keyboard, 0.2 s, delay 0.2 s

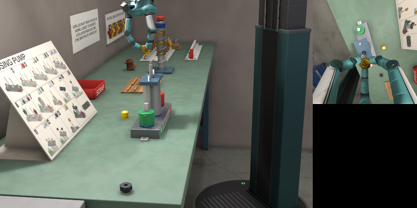R -42 214 1342, 8 99 -10, -52 13 84, 24, tips 0 -20 152, 18 10 152, -17 10 152. Base. Camera 477, -1 29 96, 100 3 0

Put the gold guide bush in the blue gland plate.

> d1 f10 i1 e2 x15
